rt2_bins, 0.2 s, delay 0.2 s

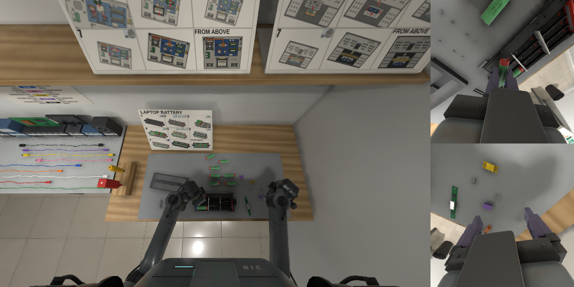R 259 -314 87, 0 0 -100, 71 -70 0, 94. L 223 84 67, -14 -11 -98, -79 -59 18, 17. Base. Head 0 69. Camera 216 0 947, 36 0 -93, 0 -100 0

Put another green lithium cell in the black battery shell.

0 128 128 128 128 128 128 0 122 126 122 127 132 87 255 128 128 128 128 128
